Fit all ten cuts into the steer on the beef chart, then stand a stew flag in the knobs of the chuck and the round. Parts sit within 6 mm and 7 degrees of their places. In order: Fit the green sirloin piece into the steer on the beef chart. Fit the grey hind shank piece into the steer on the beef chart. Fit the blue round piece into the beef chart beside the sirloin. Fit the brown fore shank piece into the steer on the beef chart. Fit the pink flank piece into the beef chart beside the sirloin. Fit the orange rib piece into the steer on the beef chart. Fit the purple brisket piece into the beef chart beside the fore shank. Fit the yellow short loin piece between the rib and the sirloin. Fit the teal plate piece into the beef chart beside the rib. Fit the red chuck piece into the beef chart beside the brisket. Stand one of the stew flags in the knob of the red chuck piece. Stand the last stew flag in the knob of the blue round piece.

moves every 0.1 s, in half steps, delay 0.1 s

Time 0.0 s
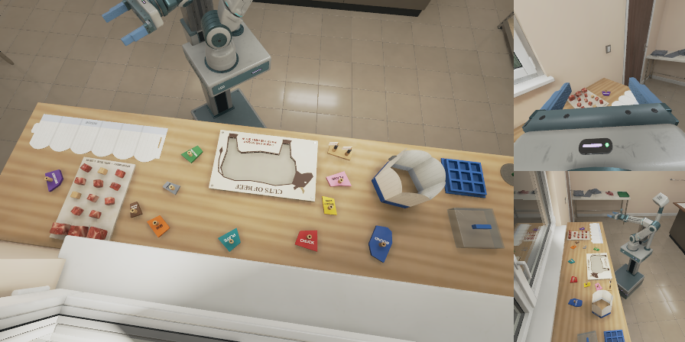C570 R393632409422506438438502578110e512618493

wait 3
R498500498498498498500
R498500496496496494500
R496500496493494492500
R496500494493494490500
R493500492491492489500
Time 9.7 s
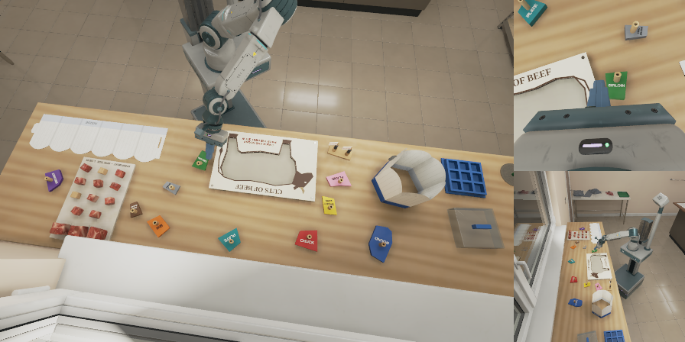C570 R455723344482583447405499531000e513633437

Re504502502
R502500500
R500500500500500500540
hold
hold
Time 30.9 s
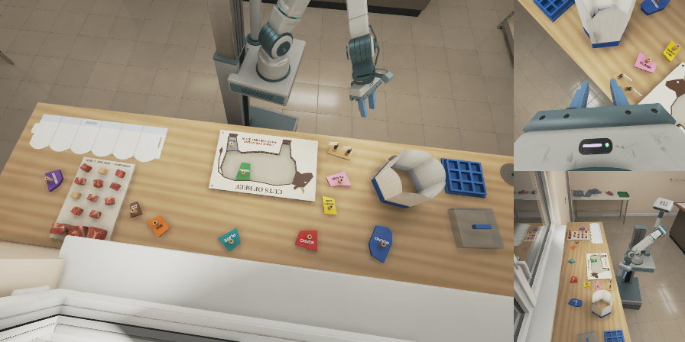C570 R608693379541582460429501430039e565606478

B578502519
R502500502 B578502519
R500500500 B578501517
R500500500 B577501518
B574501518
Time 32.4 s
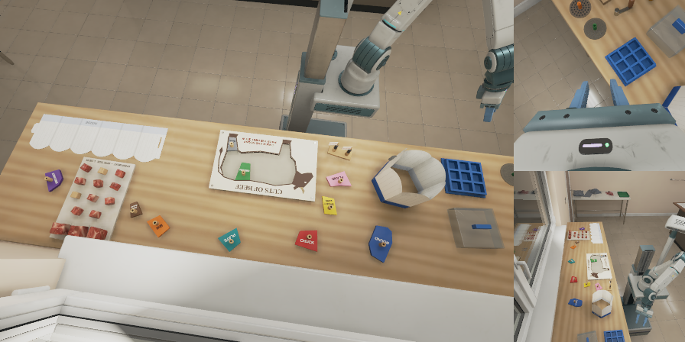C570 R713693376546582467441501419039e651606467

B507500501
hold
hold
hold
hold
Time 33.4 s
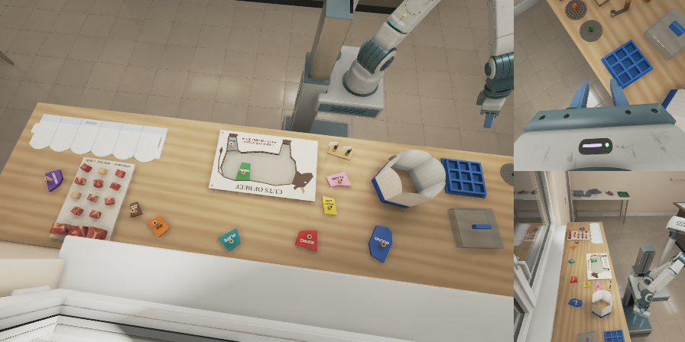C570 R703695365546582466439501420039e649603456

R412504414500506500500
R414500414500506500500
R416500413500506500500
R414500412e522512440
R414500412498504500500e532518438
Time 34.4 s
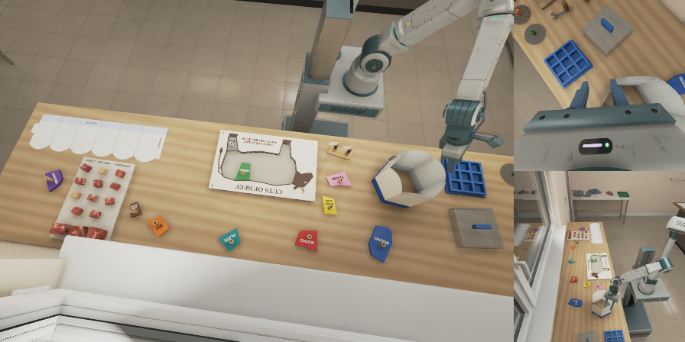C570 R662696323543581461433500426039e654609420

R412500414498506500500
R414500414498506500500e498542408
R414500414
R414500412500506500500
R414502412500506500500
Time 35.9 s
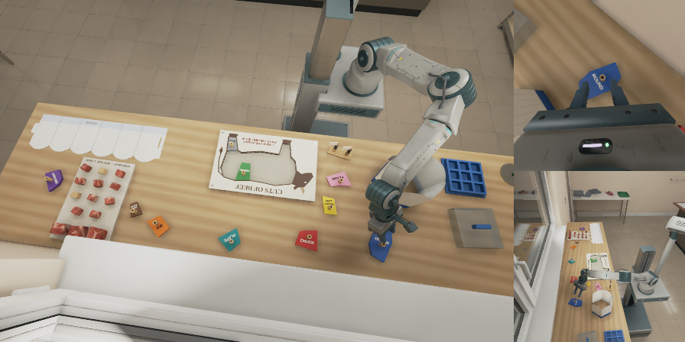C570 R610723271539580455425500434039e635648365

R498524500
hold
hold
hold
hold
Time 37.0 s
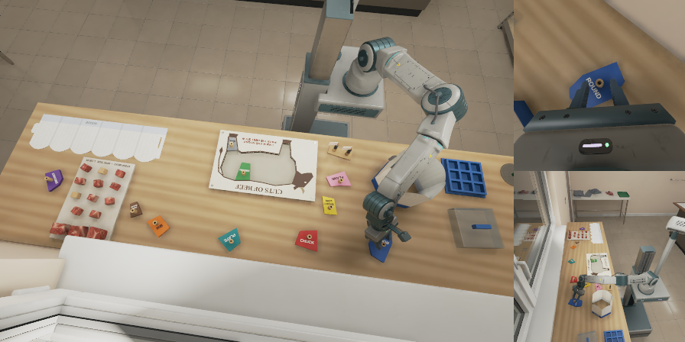C570 R614735266539581455424500435039e635657361

R509516489
R506510494
hold
hold
hold
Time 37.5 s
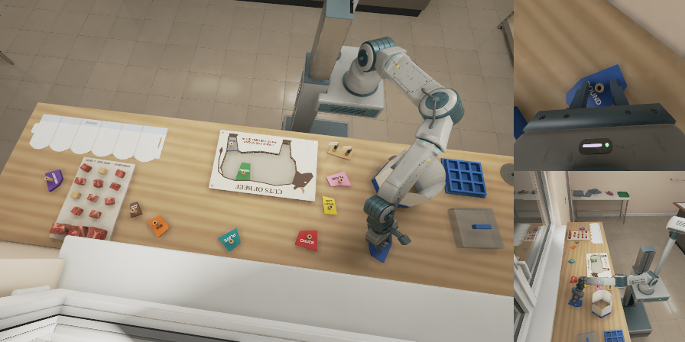C570 R615738264539580455424500435039e635659361

R500498500500500500460
hold
hold
hold
R500496500
R500474500
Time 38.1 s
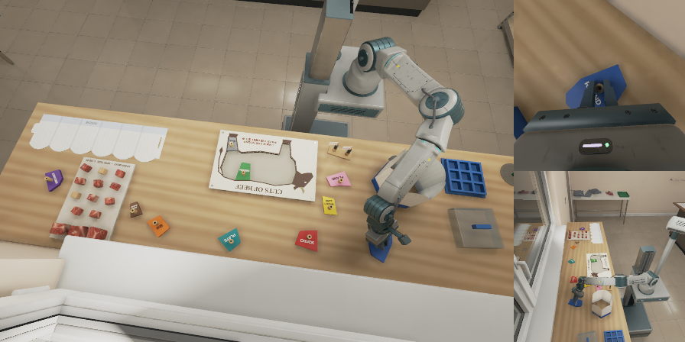C570 R615737264539581455424500435015e635658361

R500450500
R500438500
R500442502
R500452500
R500464500
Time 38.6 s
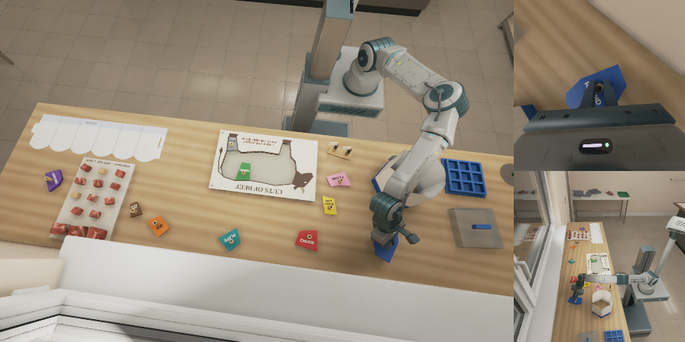C570 R615724264539581455424500435015e635652363

R500482500
R500492500
hold
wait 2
B499500500
B494500500
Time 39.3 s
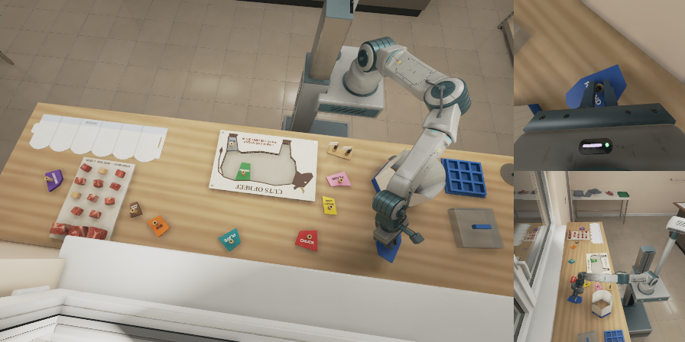C570 R615722264539580455424500435015e635651364

B488500500
B480500500
B474500500
B467500501
B461500501
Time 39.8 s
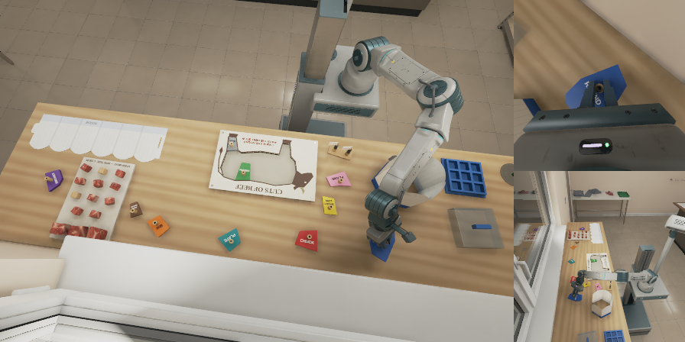C570 R607722265539581455424500435015e625651365

B455500501
B450500501
B445500501
B439500501
B435500500
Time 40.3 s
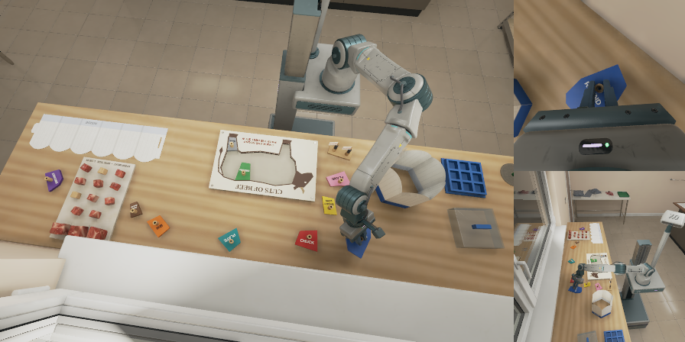C570 R580722269539581455424500435015e600651369

B431500500
B428500500
B425500501
B423500501
B422500500
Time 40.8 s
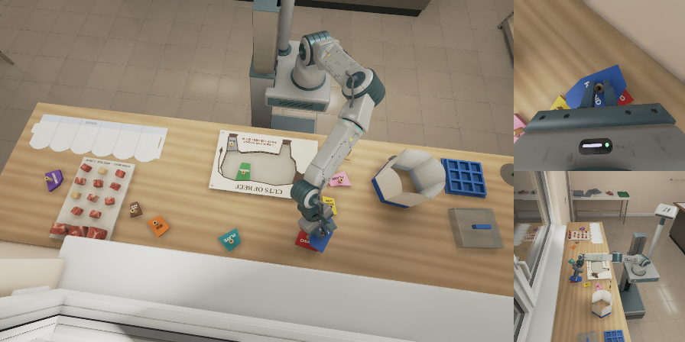C570 R548722273539580455424500435015e564651373

B421500500
B420500500
B420500501
B421500501
B423500501
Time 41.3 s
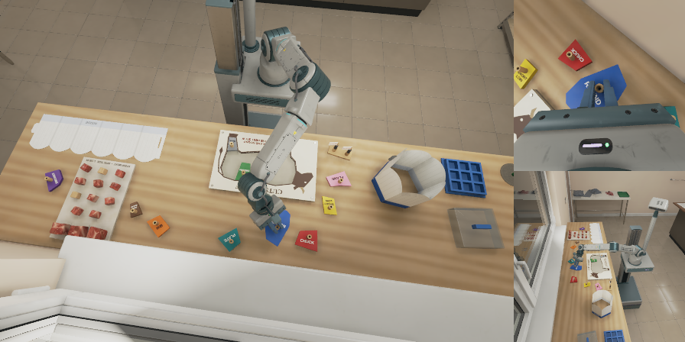C570 R509722279539580455424500435015e525651379

B424500501
B427500500
B430500500
B434500500
B438500501
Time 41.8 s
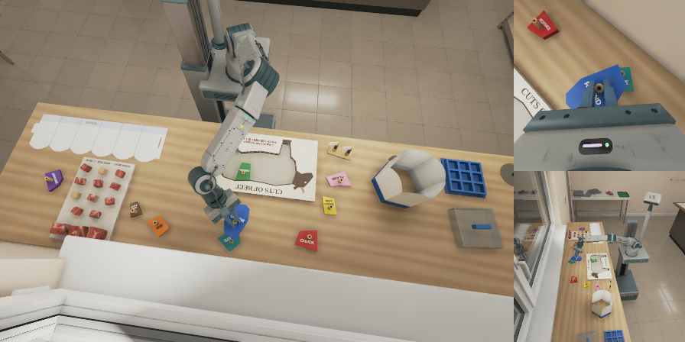C570 R472722283539580455424500435015e489651383

B442500501
B448500501
B453500500
B459500500
B465500500
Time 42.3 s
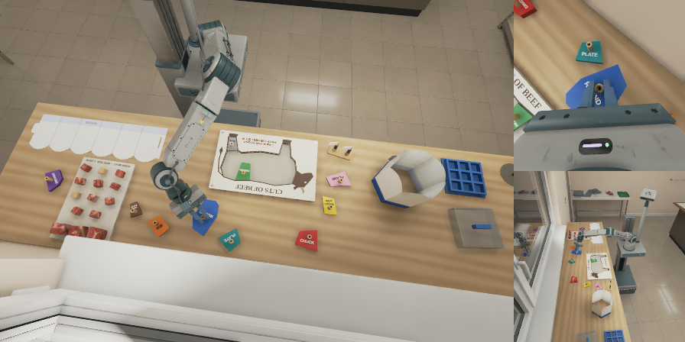C570 R446722287539580455424500435015e464651387

B471500500
B478500500
B485500500
B492500500
hold
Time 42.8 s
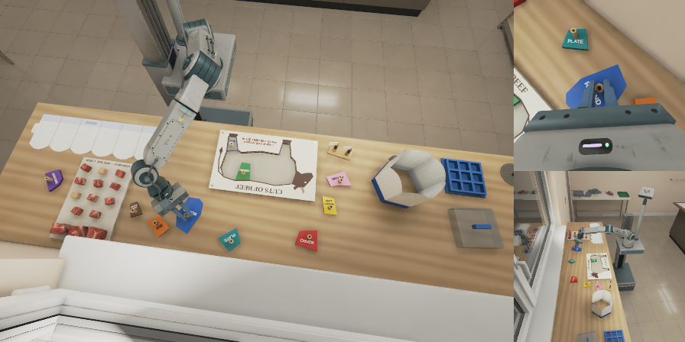C570 R434722288539580455424500435015e453651388

hold
hold
R516500523500498500500
R533502550500494500500
R555502578500490500500
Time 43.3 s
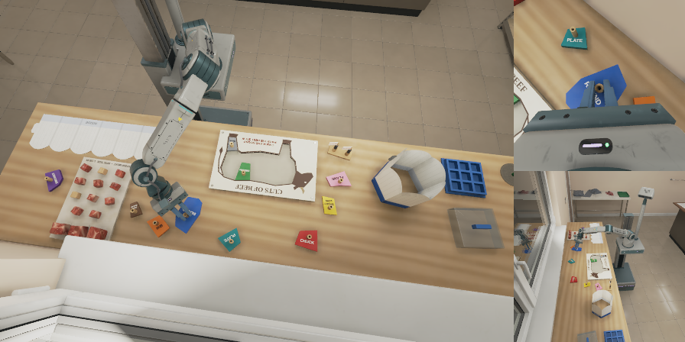C570 R437723293540580456425500433015e457648390

R564502592500488500500
R571502600500488500500
R571502601502486500500
R571500601502486500500
R569500602502486500500
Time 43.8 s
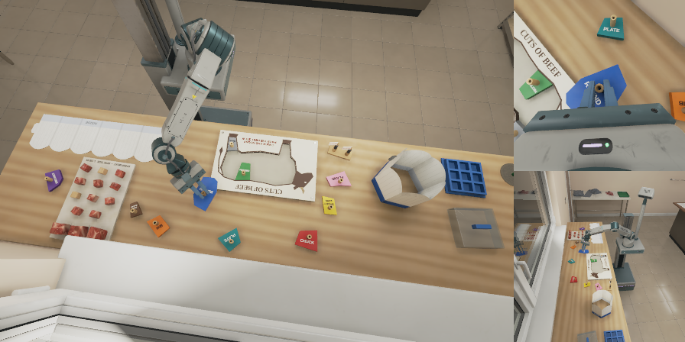C570 R454724316544580460433500426015e468633405

R571498601500488500500e535450570
R569498600500488500500
R560502586502488500500
R549504571502490500500
R535508550
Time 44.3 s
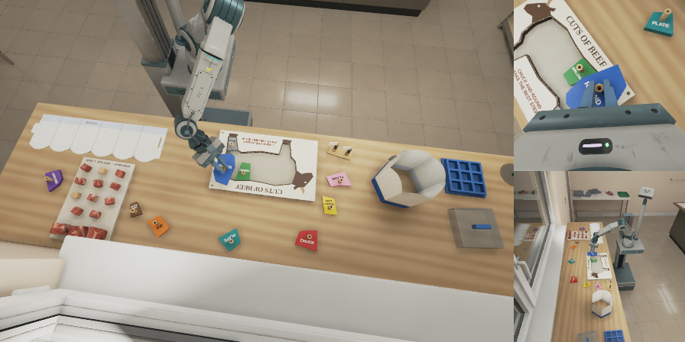C570 R469724339548581465440500420015e474623421

R524510534500496500500
R509508517
hold
R500500500
hold
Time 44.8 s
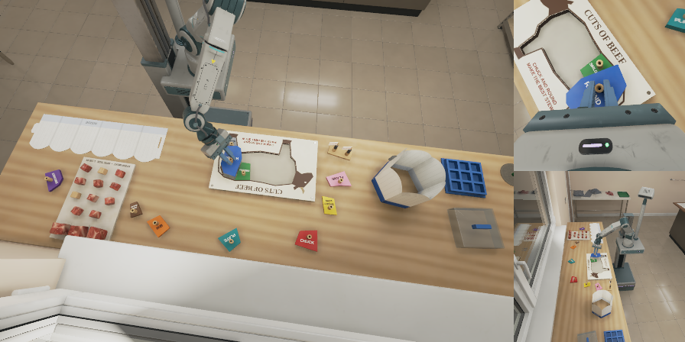C570 R473725343548581466442500419015e475621423

hold
R496520498
R494540498
R496546498
R498534500
R498522502
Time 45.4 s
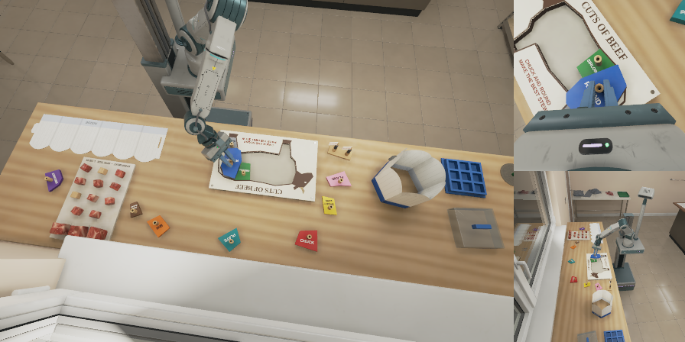C570 R472733343548581466442500419015e476626419

R500518502
R500514500
R500510500
hold
hold
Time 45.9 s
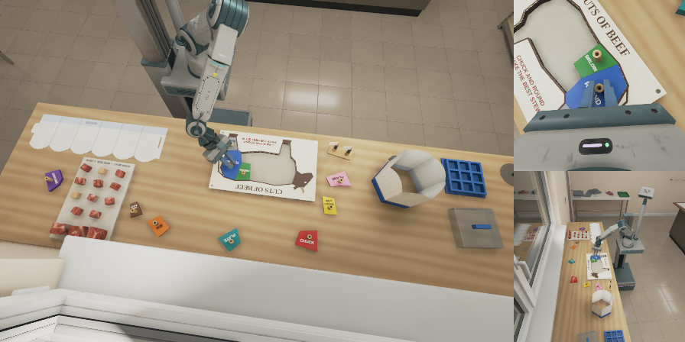C570 R472736343548581465442500419015e477627417

R500500500
hold
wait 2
R500500500500500500525
hold
hold
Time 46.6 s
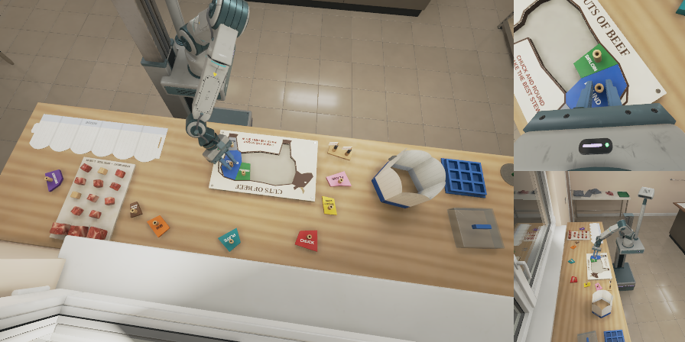C570 R472736343548581466442500419040e477627417

hold
R500490500
R500466500
R488450495500502500500
R455456481500506498500
R424474467500510498500
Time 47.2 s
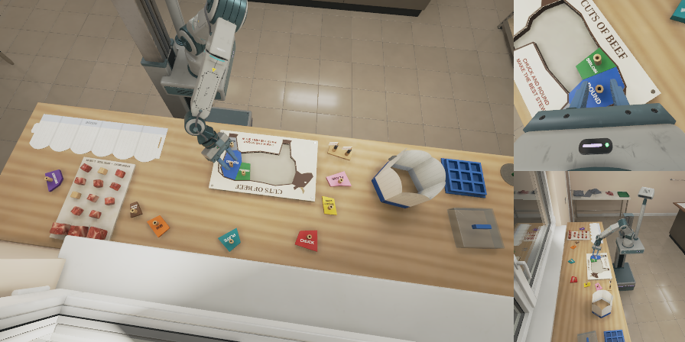C570 R470729343548581465441500419040e474623420

R399490457500514500500
R393496455500514500500
R391500453500514500500
R389500451500514500500e458532445
R389502453500514500500e456534447
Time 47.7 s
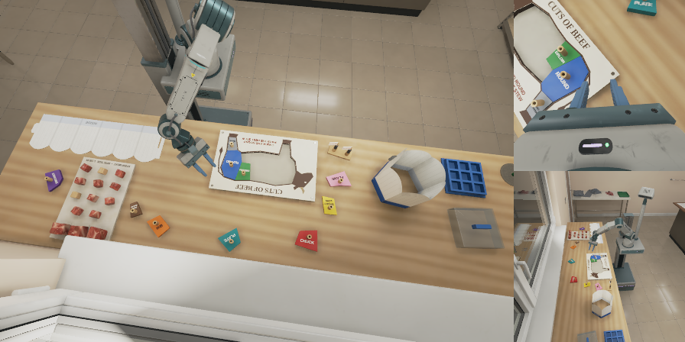C570 R445727332544580460432500426040e464628408

R391500455500514500500e451534449
R391500453498512500500e447534451
R391500453498514500500
R389500453500514500500
R389500453500514500500
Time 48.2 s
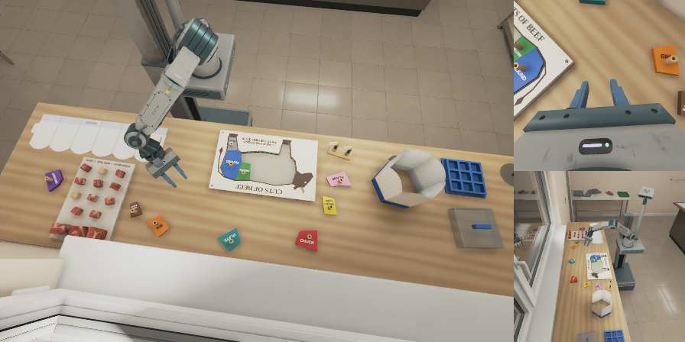C570 R417727320539580455424500435040e450637396

R389500453498514500500
R391500453498514500500
R389500453500514500500
R395500457500514500500
R407502462498512500500
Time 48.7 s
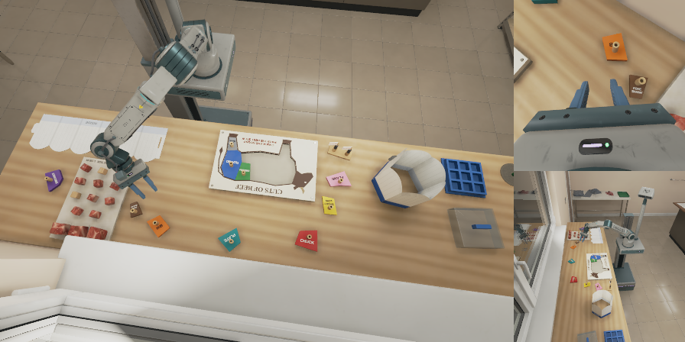C570 R389727309534580451417501444040e432648387

R428500471498510500500
R446500478
R467500484500504500500
R484500493
hold
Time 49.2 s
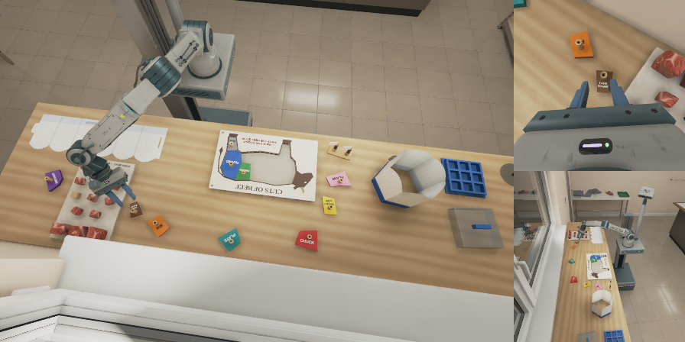C570 R374727303531580449414501449040e422655385

hold
hold
hold
R507522482498500500500
R512544465498500502500
R515552461
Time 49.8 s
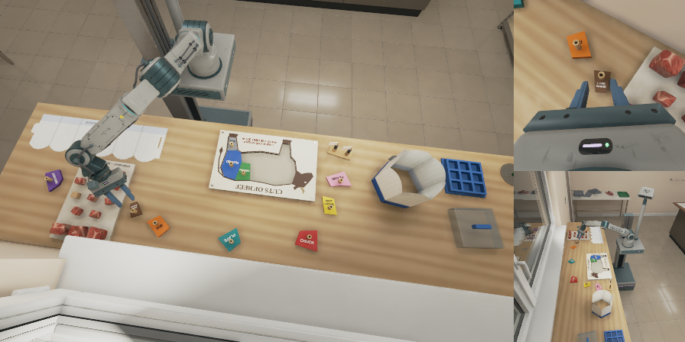C570 R375731299531580448414500449040e422658384

R512540471
R509526483
R505518490
R506508494
hold
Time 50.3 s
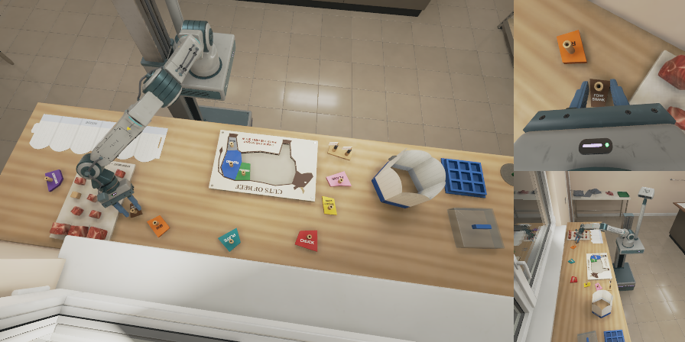C570 R377738295531580448414500449040e421663382

hold
hold
R500500500500500500460
hold
hold
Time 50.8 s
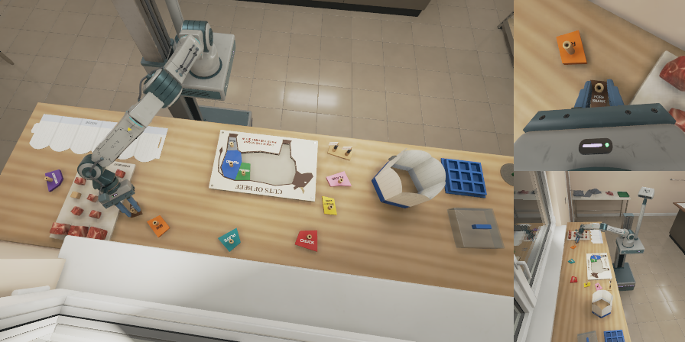C570 R378738295530580448414500449015e421663382

hold
R500496502
R500476502
R504450502
R523434509500504500500
R545436519500506500500
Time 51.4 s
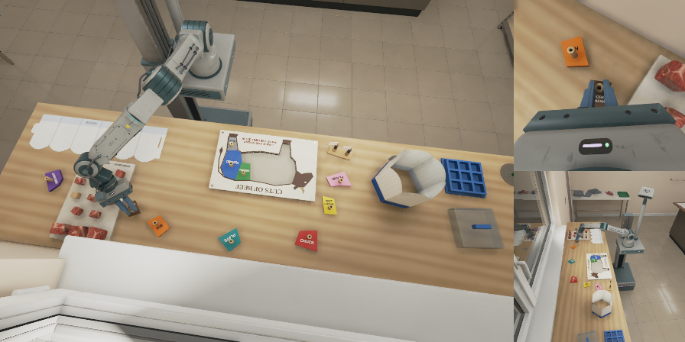C570 R380728296530580447413500451014e423658383

R574454531500508500500e586436524
R593476540500510500500
R603492543500510500500
R605498545500510500500
R603500545502510500500
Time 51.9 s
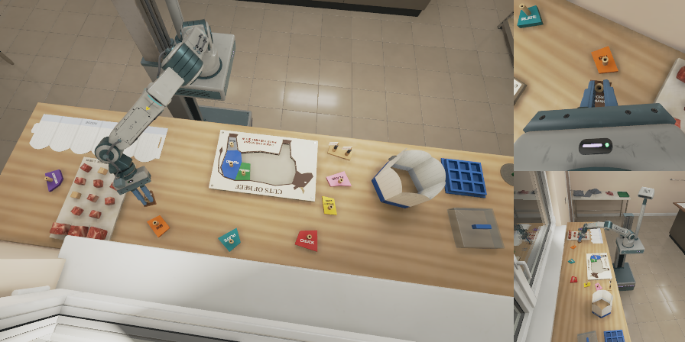C570 R404724306525579444409500458014e446643391

R605500545502510500500
R605498543500508500500
R603498545500508502500
R603500545500510500500e574466561
R603500543500510500500
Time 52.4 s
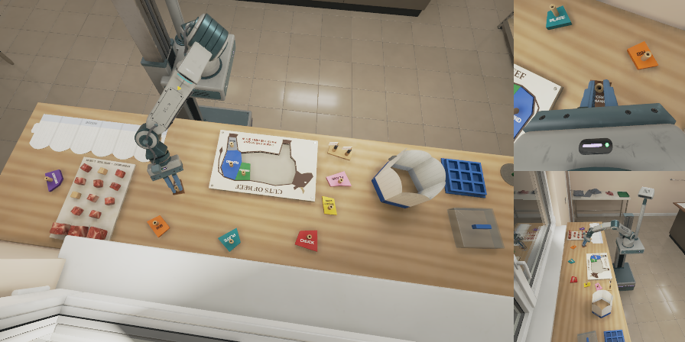C570 R427723316521579443406499465014e466632405

R603500543500510500500
R603498543502510500500
R603500545502510500500
R603500543500510500500
R603500543500510502500
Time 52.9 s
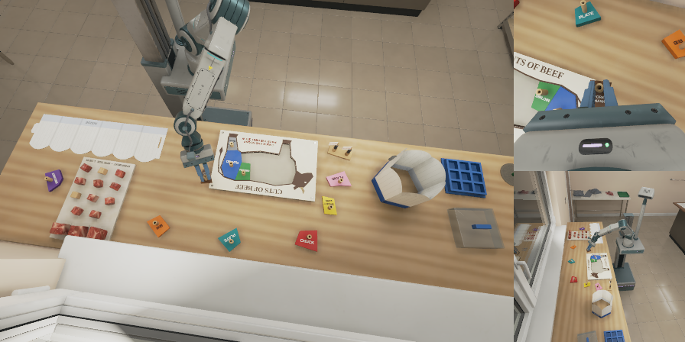C570 R453724327516579441404500474014e479625422

R605500543500510502500
R605500545500508500500e541488567
R603500545500510500500
R601500543500510500500
R603500543500510500500
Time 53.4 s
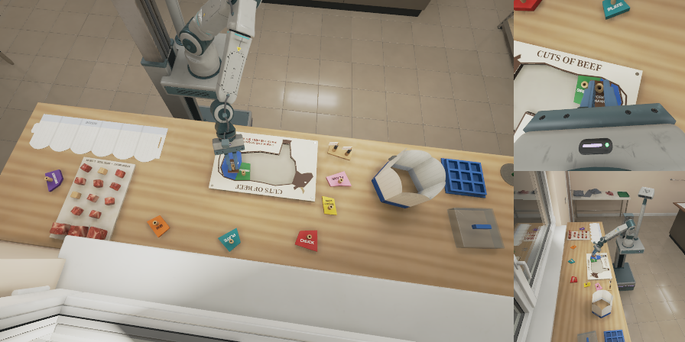C570 R480724338510580440402500482014e489621439

R601500543500510500500
R603500543500510500500
R603498543500510500500e576542581
R603500543500510502500
R603498545500512502500
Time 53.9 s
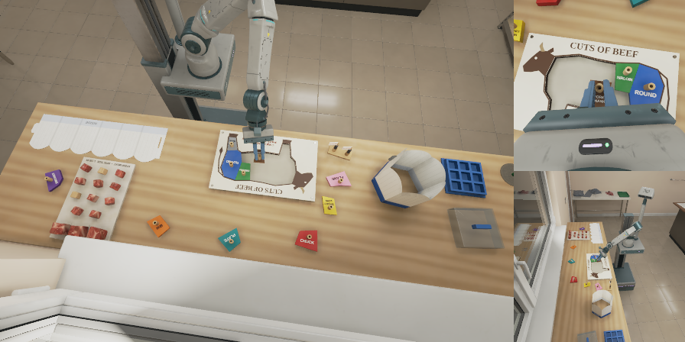C570 R506724349506580440401500490014e503628457

R599498541498512500500
R587500536498510498500
R572504531500508498500
R551508521500506500500
R535512514
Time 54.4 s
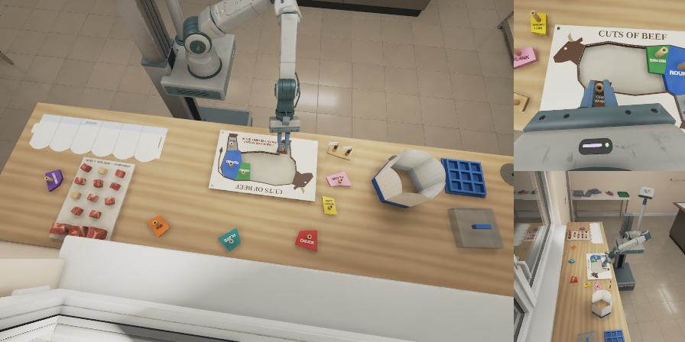C570 R526724358501580439400500497014e517646475

R516510505
hold
hold
hold
hold
R498522504500500498500
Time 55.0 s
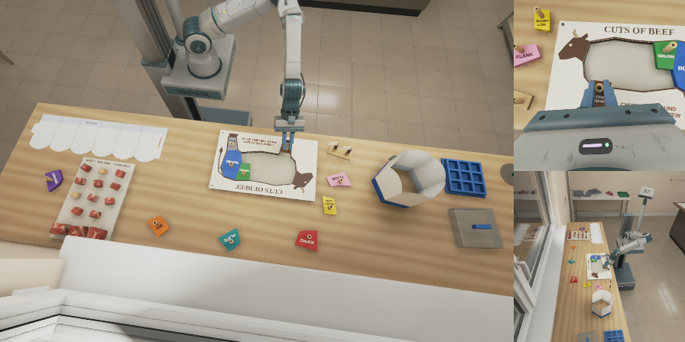C570 R529726358501579439400499497014e518648476

R499544508502500496500
R500548506
R500534502
R500524500500500498500
R500520500
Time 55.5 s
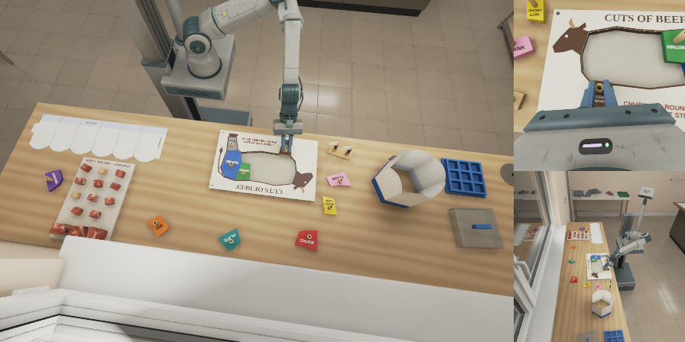C570 R528734359502580440400501498014e519649473

R500514500
R500510500
hold
hold
R500500500
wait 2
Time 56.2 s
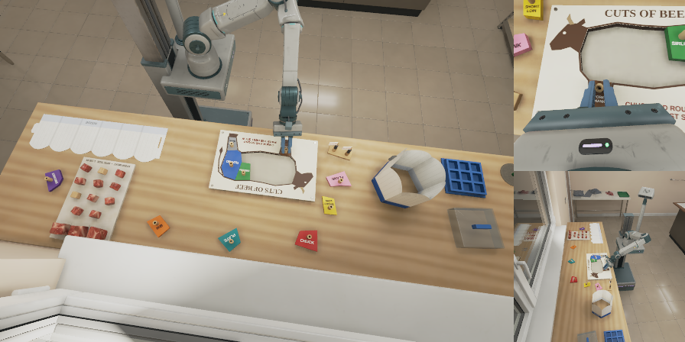C570 R529736359503580440400502498014e519649473

hold
R500500500500500500526
hold
hold
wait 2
R500480500
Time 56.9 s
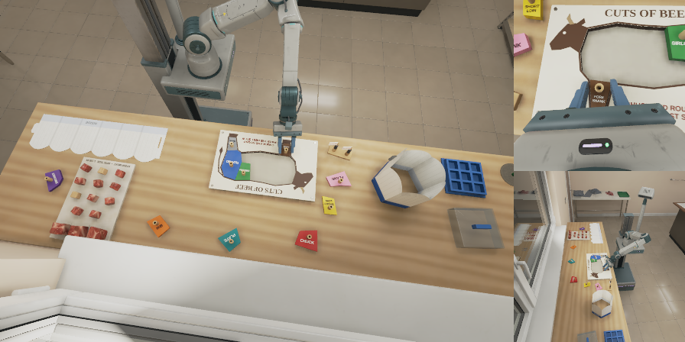C570 R529736359503580440400502498040e519649473

R502456500
R517452491500490500500
R539468477500478502500
R558486464500468500500
R569494459498464500500
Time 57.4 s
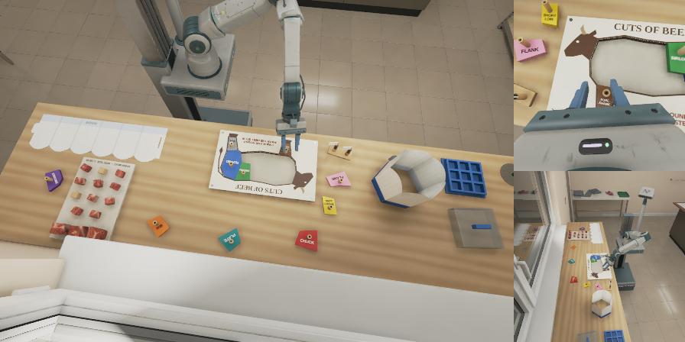C570 R535728355510580440401501485040e516644469

R573498459498464500500
R573500459500464500500
R574502461500464500500
R574500461500462500500
R574502461500462500500
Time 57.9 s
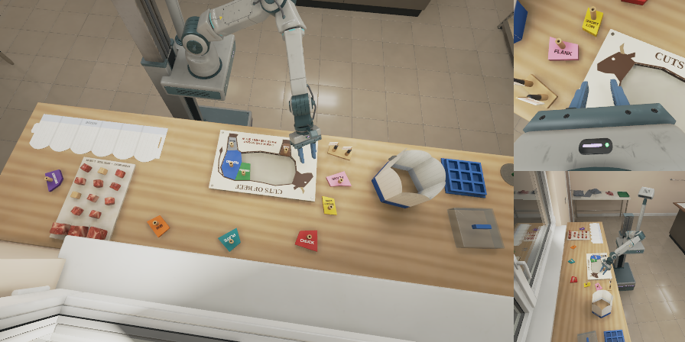C570 R555728344529579446412500452040e514644453

R573500459500462498500
R572500461500464498500
R572500463500464500500
R564502468500468500500
R552502470500472500500
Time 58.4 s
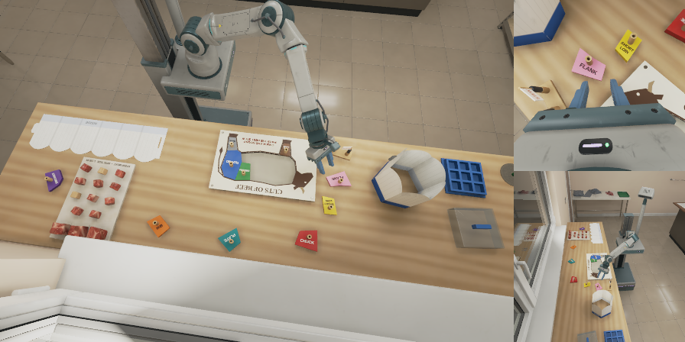C570 R571728336542579456428499431040e512651437

R539500477500478498500
R529500484500484498500
R516500493
R506500498
hold
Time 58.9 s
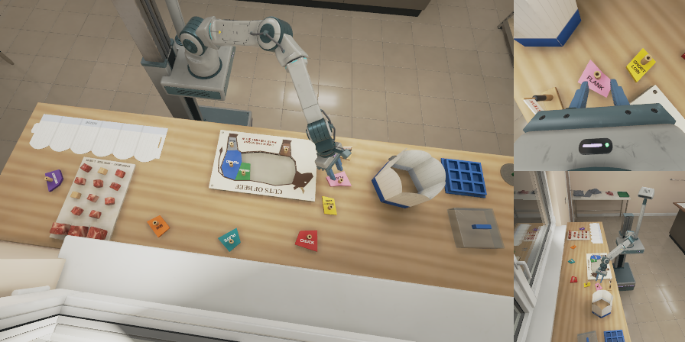C570 R577728332548579461437500423040e512655430

hold
hold
R517520491
R535538482500498500500
R539548477
R527536480
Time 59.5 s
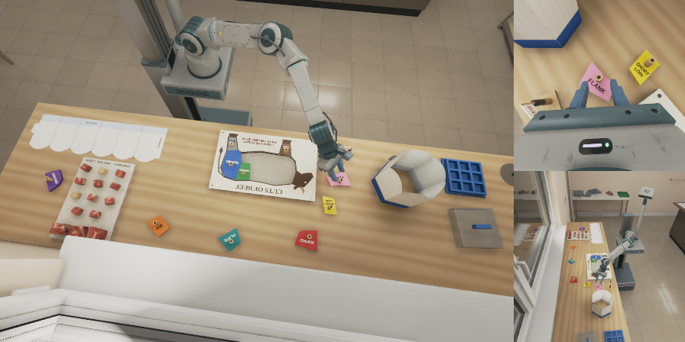C570 R582732330548579461437500422040e513664426

R515524489
R510518493
R506508496
hold
R500498500
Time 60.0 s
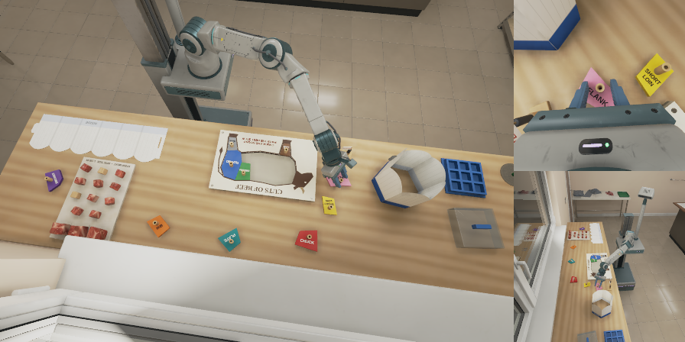C570 R585737327548579461437500422040e513669423

hold
hold
R500500500500500500460
hold
R500500500
